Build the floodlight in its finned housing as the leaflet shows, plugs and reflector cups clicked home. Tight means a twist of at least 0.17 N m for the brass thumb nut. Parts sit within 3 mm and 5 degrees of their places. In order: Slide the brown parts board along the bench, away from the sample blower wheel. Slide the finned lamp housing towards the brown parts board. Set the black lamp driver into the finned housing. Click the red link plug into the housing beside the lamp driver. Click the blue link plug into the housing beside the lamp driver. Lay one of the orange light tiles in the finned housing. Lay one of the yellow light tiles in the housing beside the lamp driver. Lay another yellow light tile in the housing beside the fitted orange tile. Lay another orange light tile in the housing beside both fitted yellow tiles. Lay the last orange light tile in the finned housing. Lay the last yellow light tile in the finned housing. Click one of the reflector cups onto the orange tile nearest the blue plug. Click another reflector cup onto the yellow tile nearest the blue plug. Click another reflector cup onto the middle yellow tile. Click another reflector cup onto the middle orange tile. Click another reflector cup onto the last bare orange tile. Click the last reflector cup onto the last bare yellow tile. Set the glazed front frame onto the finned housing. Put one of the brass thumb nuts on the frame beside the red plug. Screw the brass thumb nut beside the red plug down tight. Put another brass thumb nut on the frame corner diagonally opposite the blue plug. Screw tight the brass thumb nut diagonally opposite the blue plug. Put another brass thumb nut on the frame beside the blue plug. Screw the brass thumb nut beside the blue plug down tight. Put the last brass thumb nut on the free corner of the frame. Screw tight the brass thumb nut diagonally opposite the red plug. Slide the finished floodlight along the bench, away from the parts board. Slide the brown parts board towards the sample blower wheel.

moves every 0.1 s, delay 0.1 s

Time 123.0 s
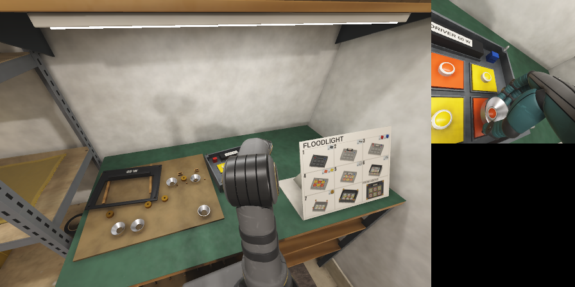C538 R547641389502600500536499593039t513508605i517560605m503560605e515559298

R500501500
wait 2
Rt500520497i500489497m501493498
R500502500t502537490i499479493m501488496
R500505500t505552478i499469486m501482493
R500508500t506553476i499467485m500481492
R501510500t506553475i499466484m500480492
R501513501
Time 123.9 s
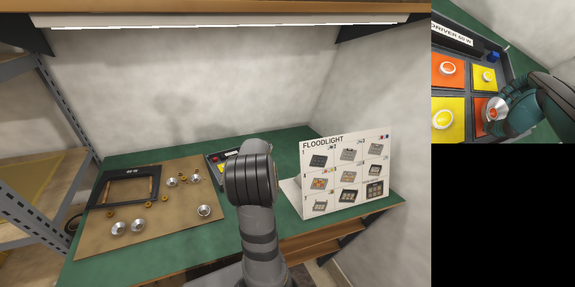C538 R547642389502600500536499593036t513510604i518559605m503559605e515559299

R501515501m502479492
R501518500m502480492
hold
hold
hold
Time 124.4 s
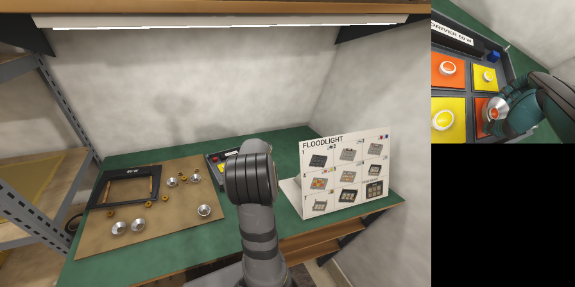C538 R547643390502600501536498593036t513509604i518557605m503558604e515559301

hold
R501507499
R501499499
R501497499
R501497499
R501497500
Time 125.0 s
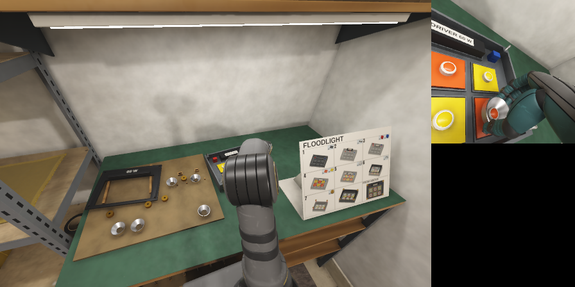C538 R547642389502600500536499593036t513509605i519558605m503558605e515559299

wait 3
R501499500t502531493i499482494m501490497
Rt500501500i500499500m500499500
Rt500499500i500501500m500501500
R500498500499500500500t500499500i500502500m500502500
R497490499t500499500i500502500m500502500
R491482499t500499500i500502500m500502500
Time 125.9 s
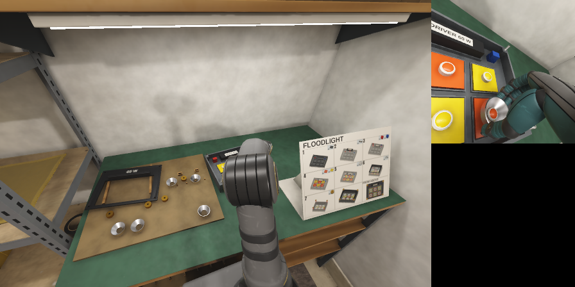C538 R547642389502600500536499593042t513506605i519560605m503560605e515559299

R472479498500496500500t500497499i499508500m500508500
R452482496500492500500t500496499i499513500m500513500
R434488495500487500500t500493500i499517500m500517500
R423493494500484500500t499495500i499511500m501511500e486496479
R418497493500481500500e487498482
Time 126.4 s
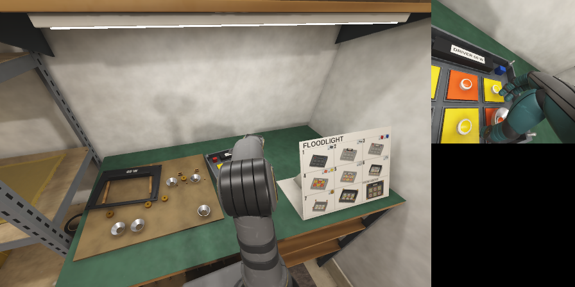C538 R535635388502600500530499595059t513502604i518574606m503574605e512557293

R416498493499479501500e488499486
R416499493499477501500t500500501
R416499493500476501500
R416500490500476501500t500501500
R416500487500475501500
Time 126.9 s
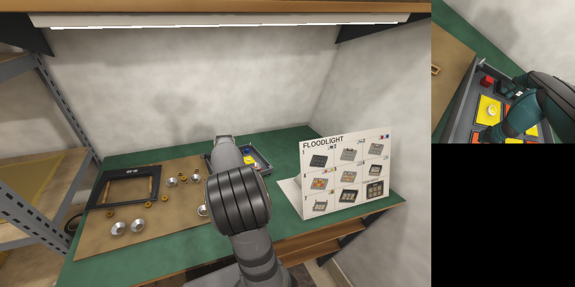C538 R503634386502600500502500600068t513498605i517579606m504579605e507556288

R417500481500474501500
R420501475500473501500
R423501467500473501500
R427501460499473501500
R431501452499473501500
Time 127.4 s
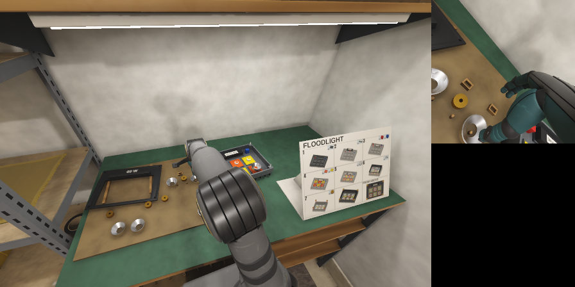C538 R470635378501600501468499595067t513500604i517579606m504579605e505557286

R436502446499474501500
R441502440500474501500
R444502437500475500500
R446502435500475500500
R447502434499476500500
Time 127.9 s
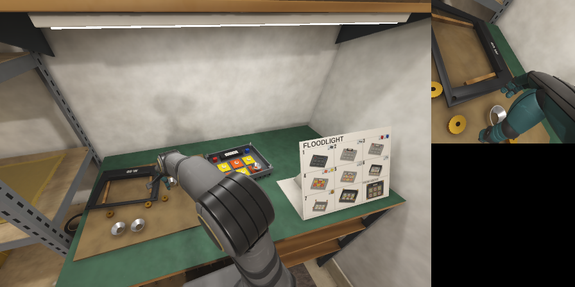C538 R445635357501600501437500578067t513500604i517579606m504579605e506555282

R448502434499478501500
R449503435499479501500
R450504437499482501500e486504488
R454506442499484500500
R464509454499488500500
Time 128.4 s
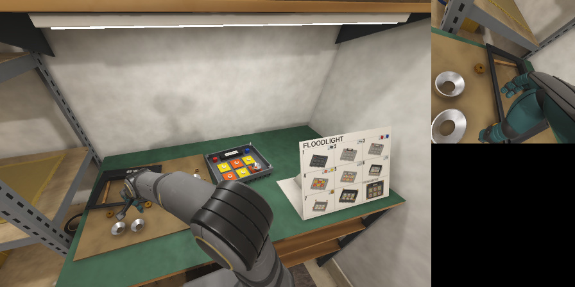C538 R424637332500600501417500555067t513500604i517579606m504579605e504555278

R475512468499492500500
R486511482
hold
R498503497500499501500
hold
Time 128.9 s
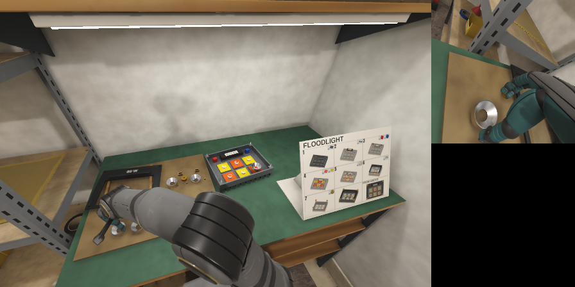C538 R414641319501600500411501546067t513500604i517579606m504579605e499557275

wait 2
R501499501
hold
R502499501
R502499502
hold
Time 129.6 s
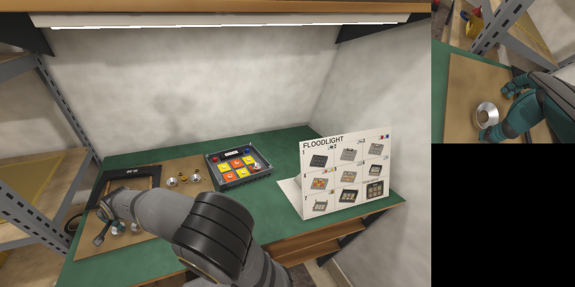C538 R414641319500600500411500545067t513500604i517579606m504579605e499557275

hold
R501499501
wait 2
R502507500t500506500i500496500m500495500
R502514500
R502519500t500506500i500496500m500495500
R502518500t500506500i500496500m500495500
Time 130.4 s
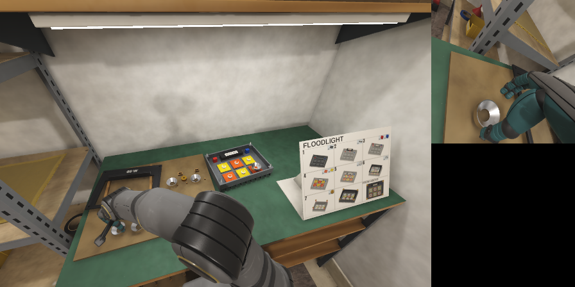C538 R414642319500600500411500545060t513504604i517576606m504576605e499558276

R501513500t500505500i500496500m500495500
Rt500505500i500496500m500495500
Rt500505500i500496500m500495500
Rt500505500i500496500m500495500
Ri500496500m500495500
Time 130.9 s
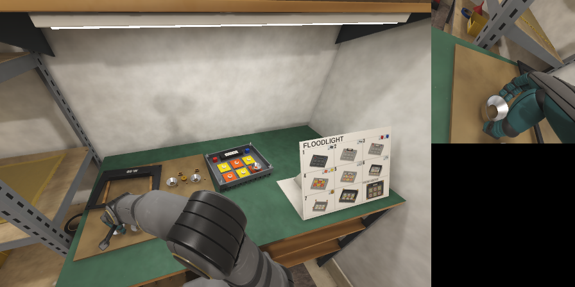C538 R414647319500600500411500545046t513511604i517570606m504568605e497559277

Rt500499500i500495500m500499500
Ri500495500
R501498501t500501500i500499500m500499500
R502488502t500507499i500498499m500497499
R505476505500501500500t501512499i500496499m500496499
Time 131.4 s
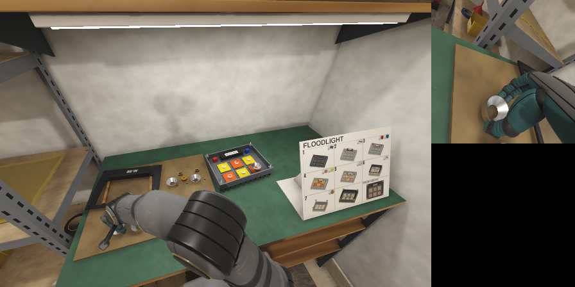C538 R414647319500600500411500545042t513511604i517566606m504566606e497559277

R519470518500504500500t501514498i500493499m500495499
R534470534500507499500
R549475549500511499500i500492499m500494499
R557481557500513500500
R562487561500515500500
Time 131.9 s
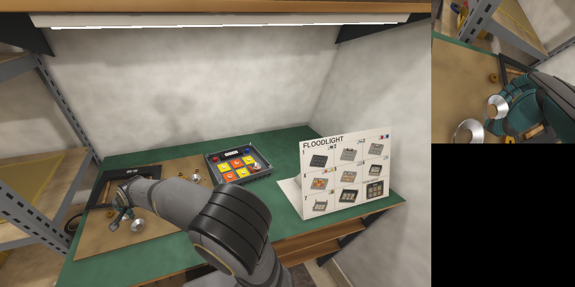C538 R424637329500600500415500552039t513513604i518566605m504565605e504555277

R563490563500517500500
R564492563500518500500
R565492563500519500500
R567493562500520500500
R568493560500521499500
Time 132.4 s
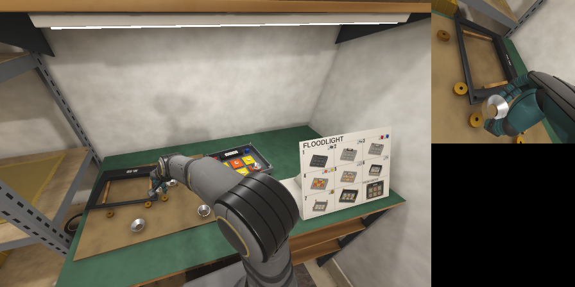C538 R449633353500600500429500570039t513513604i518565605m504565605e512553280

R570494557500521499500
R572495554500521499500
R576496550500521500500e500503511
R577497547500522500500
R579497543501521500500
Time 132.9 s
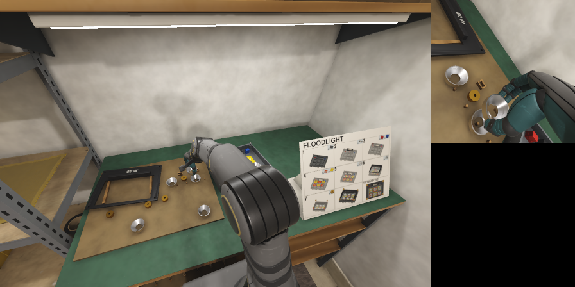C538 R476631375500600499452501588039t513513604i518565605m504565605e514554284

R581498540501521500500
R583499537501520500500
R583500536500519500500
R583500535500518499500
R583500535500517499500
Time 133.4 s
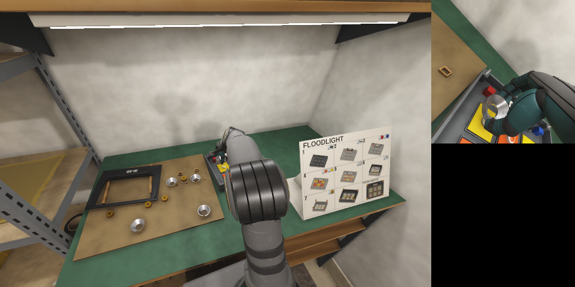C538 R508630390500600500477500597039t513513604i518565605m504565605e515555291

R580501533501515499500
R575503531501513500500
R560508524500510500500
R543512517500507500500
R524511510
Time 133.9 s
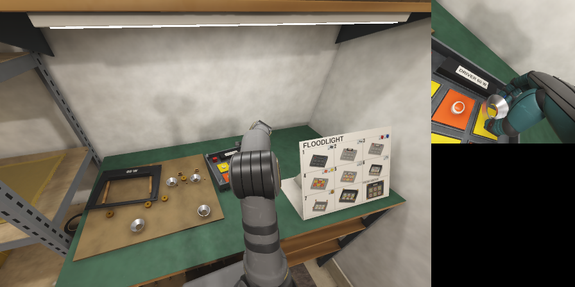C538 R536632402500600500495500600039t513513604i518565605m504565605e518561304

hold
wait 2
R501500500
hold
R500501500
R500504499500500499500
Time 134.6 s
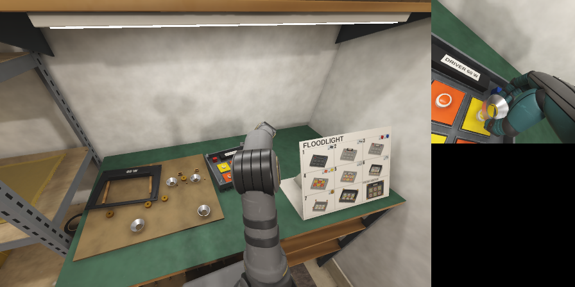C538 R541634404500600500498500600039t513513604i518565605m504565605e519563307

R499508499500500498500
R499510499
R500511499
R500511500
R500511500
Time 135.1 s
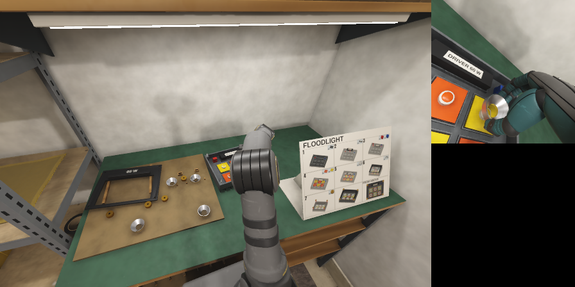C538 R541637403502600500498500600039t513513604i518565605m504565605e519563308

R500511500
R500510500
hold
hold
hold
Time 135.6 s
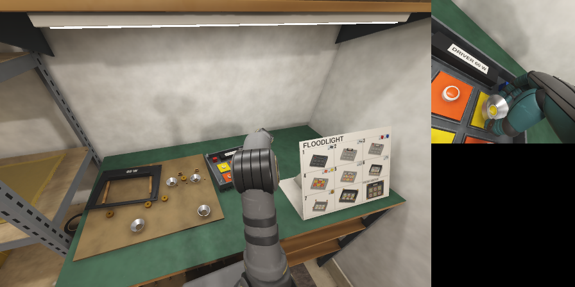C538 R541641403502600500498500600039t513513604i518565605m504565605e519564309

R501502500t500518497i499489498m500493498
R501503500t502533489i499478494m500487496
R501506500t505548477i499467488m501481494
R501508500t506549474i500466487m501481493e496503504
R500511500t506549474i498466486m501480493e497504504
R500513500
R501516501
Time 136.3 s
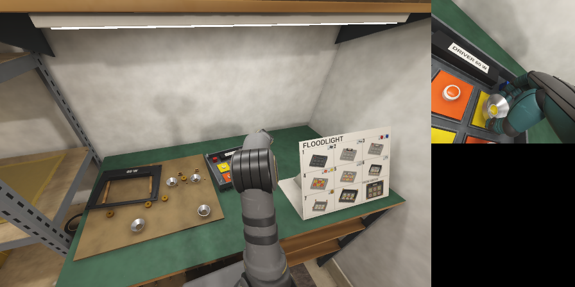C538 R541642404502600501498500600037t512515604i518564605m504564605e519565310

R500518501
R500518501
hold
R500516500
hold
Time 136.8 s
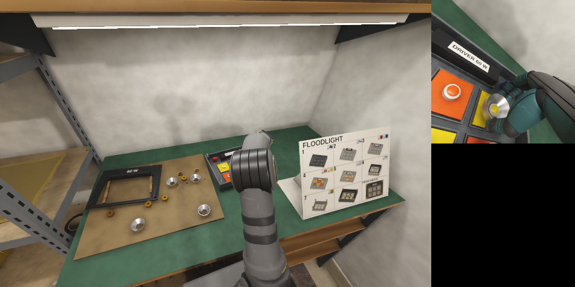C538 R541642404502600501498499600036t512514604i520563604m505563604e519565311

hold
R500507500
R500499500
R500497500
R500496500
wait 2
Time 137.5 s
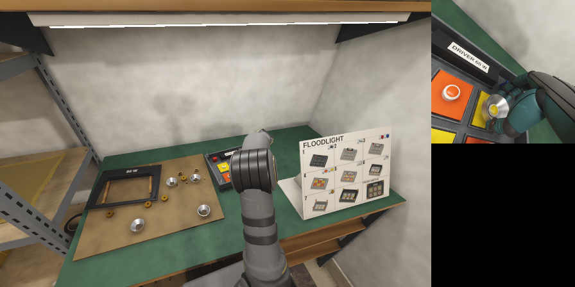C538 R541641403502600500498500600036t511514604i520563604m505563604e519565309

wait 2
R500498500t503529492i497483496m499490498
R500499499t500501500i500499500m500499500
Rt500499500i500501500m500501500
R501498499t500499500i501501500m501501500
R500488499t500499500i501501500m500502500
R497477499t500498500i500502500m500502500
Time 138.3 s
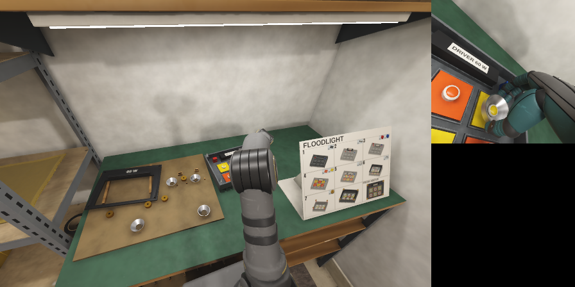C538 R541641403502600500498500600042t511511604i520565605m505565605e519564309

R479469496500496500500t501492499i499508500m500508499
R459468492500492500500t501490499i498514500m499513500
R438475488500488500500t501489500i498515500m499514500
R426483486500485500500t501494500i498508500m499508500
R419491484500483500500i499501500m499502500
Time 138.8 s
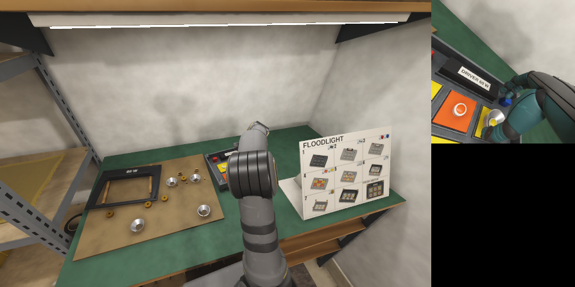C538 R531631401502600500491500600064t512501604i519579605m504578605e516561303

R416495484500481500500i499498500
R415498483499480500500i500498500m500499500e485497487
R414500481499479501500m500499500e484499490
R415501477499478501500
R417501472500477501500t500501500
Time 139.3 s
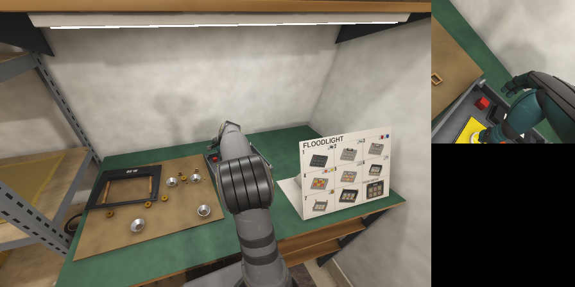C538 R498629395502600501467500594068t513499604i518579605m504580605e511559296

R421502465500476501500
R425502457500476501500
R431503449499476501500
R437504441499476501500
R444505435499476501500
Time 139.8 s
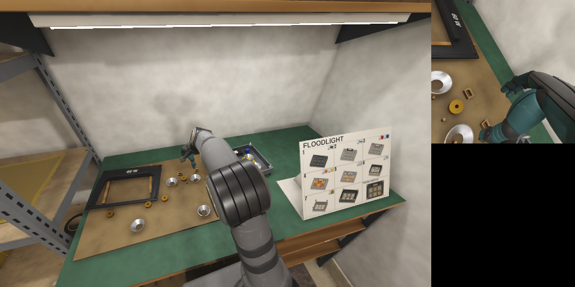C538 R467630381501600501439500579067t513500604i518579605m503579605e508557291

R449506430500477501500
R454506426500478500500
R457506424499479500500
R459507424499480500500
R460508424499481500500
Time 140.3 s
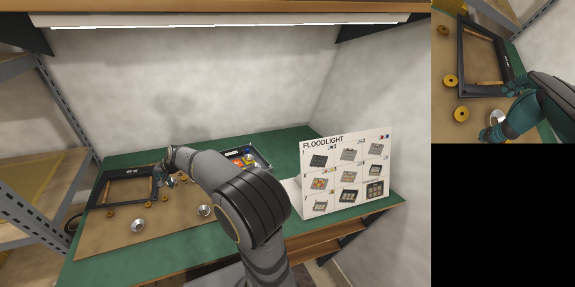C538 R447632354501600501418500557067t513500604i518579605m503579605e512554283

R461509427499483500500
R464511432499485501500
R473516448499488501500
R482520465
R491516482500496500500
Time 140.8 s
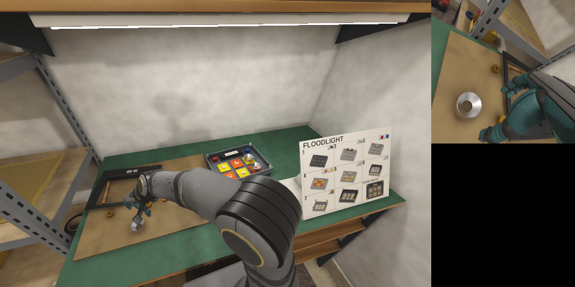C538 R432637327500600501407500537067t513500604i518579605m503579605e513553278

R496510492500498500500
hold
hold
hold
hold
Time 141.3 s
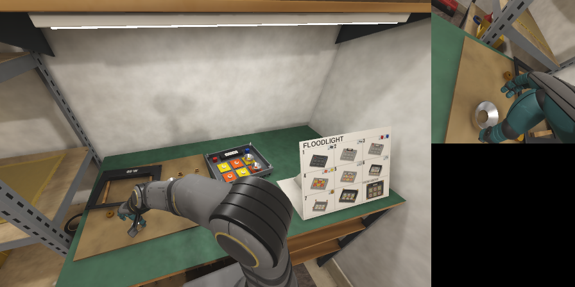C538 R429641322500600501406500534067t513500604i518579605m503579605e511553278

hold
R502507501t500505500i500496500m500497500
R503514500499500500500t500507500i500494500m500495500
R503519500t500507500i500494500m500495500
R503518500t500507500i500494500m500495500
R502513501t500506500i500494500m500495500
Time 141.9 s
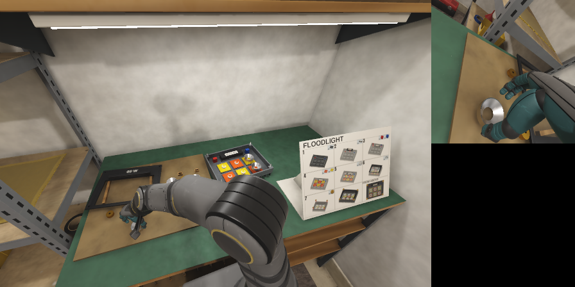C538 R430645322500600500406500534055t513506604i518573605m504574605e510554279

R501507501t500506500i500494500m500495500
Rt500505500i500494500m500495500
Ri500495500m500495500
Rt500499500i500500501m500495500
Ri500501500m500495500
